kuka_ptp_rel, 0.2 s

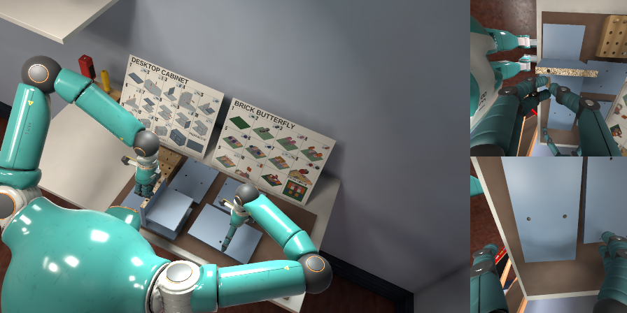R joints 80 82 -75 125 -92 76 -115, 378 -273 99, 0 1 -100, 100 -7 0, 126, tips 0 -87 138, 12 86 139, -12 86 139. L joints 140 45 -105 122 -55 60 88, 300 19 233, -4 0 -100, 100 0 -4, 0, tips 0 8 145, 12 -9 147, -12 -3 145. Torso joints 469. Base. Camera -193 -351 1284, 58 14 -80, 41 -90 13

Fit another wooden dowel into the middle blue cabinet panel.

R: PTP_REL {A1 0.02, A2 -0.02, A3 0.00, A4 0.03, A5 -0.01, A6 0.02, A7 0.05}
R: GRIP(125.9)
L: PTP_REL {A1 -0.30, A2 -0.66, A3 -0.34, A4 0.43, A5 -0.76, A6 -0.95, A7 0.85}
